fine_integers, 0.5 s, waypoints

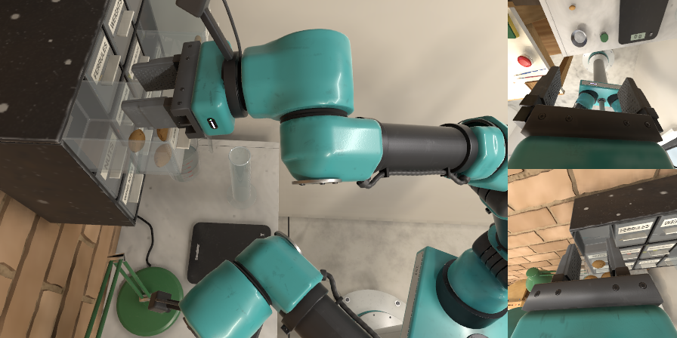R 749 44 657, 92 34 -21, 34 -94 -1, 43. L 581 210 353, 0 0 -100, 0 -100 0, 94. Camera 536 239 975, 17 -43 -89, -92 -38 1
74887,4420,65719,-22465,-3860,-18162,4274,58102,20965,35328,31410,-6,-9,9400

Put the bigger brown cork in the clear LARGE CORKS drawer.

66780,1463,68818,-22482,-3938,-18065,8274,58083,20964,35341,31414,-5,-2,9400
